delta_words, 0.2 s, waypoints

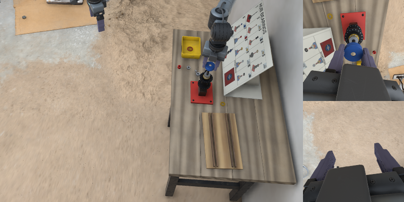R -197 1057 1097, 0 100 0, 42 0 -91, 94. L 312 1113 905, 0 100 1, -95 0 31, 41. Base. Camera 2153, 4 84 54, 100 -5 0

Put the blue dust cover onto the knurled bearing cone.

R tipaway 0 L down 15 cw 1 close 10 B500500500
